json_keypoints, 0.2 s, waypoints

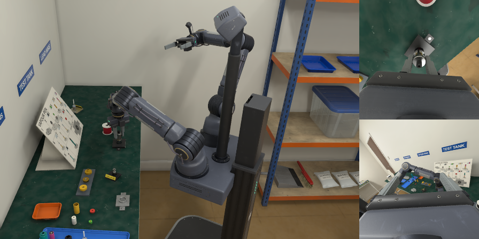R 382 -271 527, 31 95 -7, 91 -31 -28, 110. L 563 2 64, 0 0 -100, -45 -89 0, 31. Base. Camera -421 1386 1159, 35 -79 -50, -90 -44 5
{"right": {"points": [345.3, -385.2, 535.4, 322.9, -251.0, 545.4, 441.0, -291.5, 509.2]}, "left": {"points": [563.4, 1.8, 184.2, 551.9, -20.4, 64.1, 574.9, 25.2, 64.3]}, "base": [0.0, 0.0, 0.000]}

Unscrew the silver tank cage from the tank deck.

{"right": {"points": [345.6, -385.2, 535.4, 323.1, -250.9, 545.2, 441.3, -291.5, 509.2]}, "left": {"points": [564.0, 1.8, 184.4, 560.2, -6.9, 64.4, 567.5, 11.8, 64.5]}}
